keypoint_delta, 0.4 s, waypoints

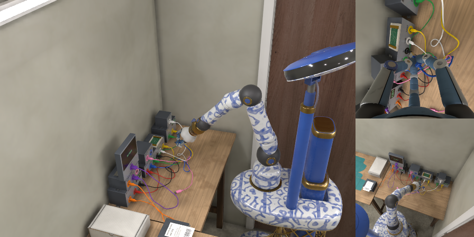R -45 1209 1651, -52 74 43, 55 67 -49, 4, tips 0 -5 144, 12 4 146, -12 5 146. Base. Camera 2189, -2 54 84, 100 4 0

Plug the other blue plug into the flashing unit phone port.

R468512479466489463464485476t500505498i474494484m525494485
